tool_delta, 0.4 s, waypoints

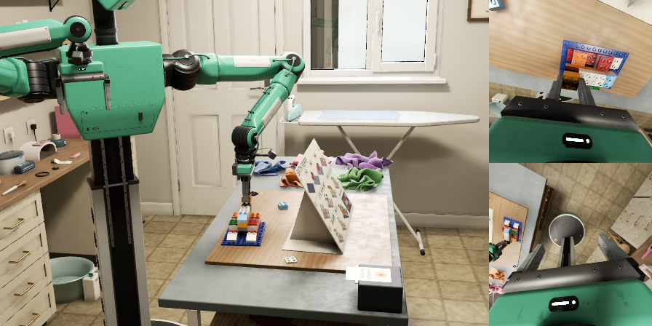R -443 256 1522, 0 100 0, -92 0 -39, 110. L -14 636 1842, -1 100 0, -13 0 -99, 31. Base. Camera 1604, -1 27 96, 100 3 0

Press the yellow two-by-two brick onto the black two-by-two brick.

R500500500500500500500 L498501504500500500490 B500500500
